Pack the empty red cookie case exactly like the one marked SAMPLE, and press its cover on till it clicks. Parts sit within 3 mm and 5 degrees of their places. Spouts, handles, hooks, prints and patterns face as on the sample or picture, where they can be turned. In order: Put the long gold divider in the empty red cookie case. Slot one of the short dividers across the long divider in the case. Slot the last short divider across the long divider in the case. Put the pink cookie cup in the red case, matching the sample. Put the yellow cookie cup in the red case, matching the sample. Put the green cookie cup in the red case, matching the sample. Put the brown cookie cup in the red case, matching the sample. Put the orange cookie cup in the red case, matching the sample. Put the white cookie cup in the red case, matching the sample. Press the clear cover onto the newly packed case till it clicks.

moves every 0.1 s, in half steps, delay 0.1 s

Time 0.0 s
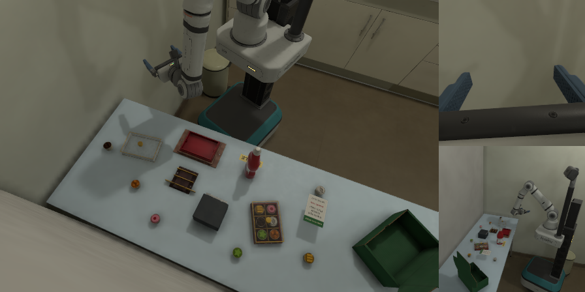C562 R446669441444513582582494557110e497575420

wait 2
R500498500
Re504502505
hold
Re506504511
Re509504514
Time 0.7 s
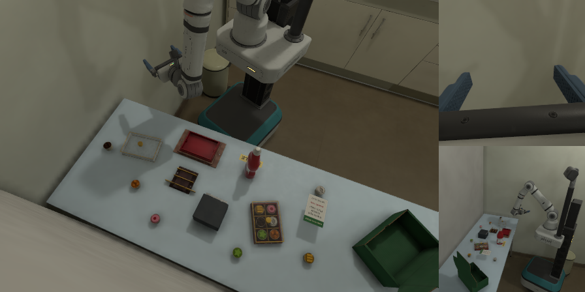C562 R446669441444513582582493557110e498575422

Re510508516
Re511506517
Re511508519
Re512510521
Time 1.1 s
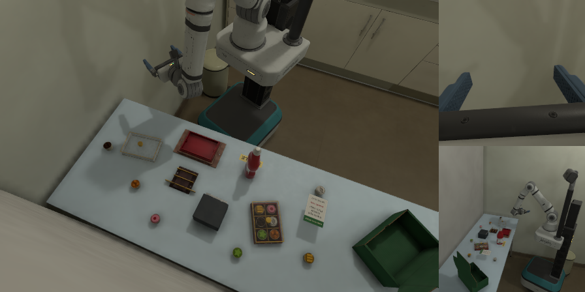C562 R446669441444513582582493557110e500577425

Re515510522
R500498500e515512522
Re515514524
R501498502e516516526
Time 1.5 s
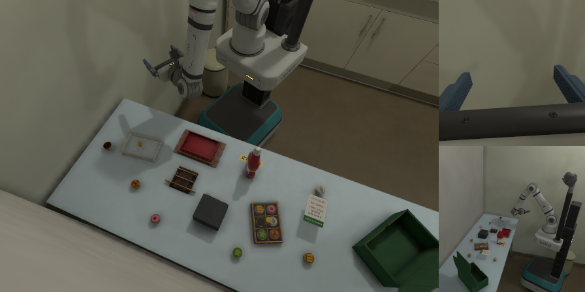C562 R446669441444513582582493557110e503580430

Re517518528
Re517518528
Re516520526
Re516520526
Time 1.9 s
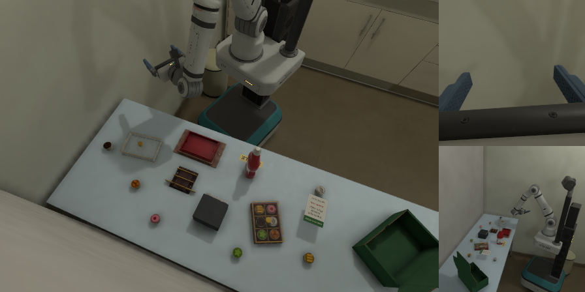C562 R446669441444513582582494557110e507583436

Re516522526
Re516522526
Re516524526
Re516524526
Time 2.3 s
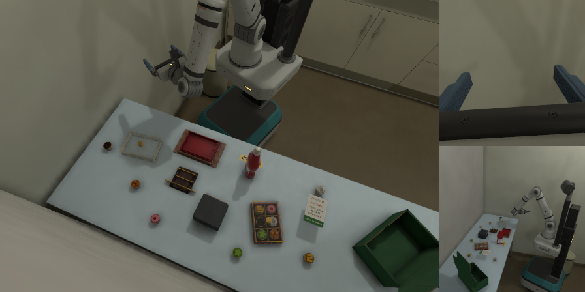C562 R446669441444513582582493558110e510588441

Re516526526
Re516526526
Re516528526
Re515528524
